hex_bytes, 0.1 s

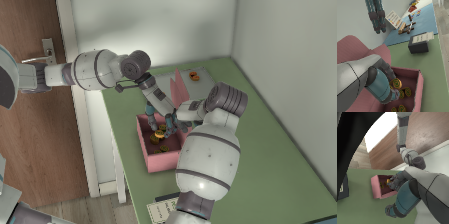R 93 891 968, 21 93 30, -82 0 57, 59, tips 22 18 153, 30 97 155, 6 97 155. L -17 1030 1130, 1 100 0, -84 1 54, 34, tips 22 -29 153, 30 -84 155, 6 -82 155. Base. Camera 1154, 0 64 77, 100 -1 0

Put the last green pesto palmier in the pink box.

80080080080080080081B8008008008008008008008008008018018A6800800800D6D800800800800800800800800800800800800
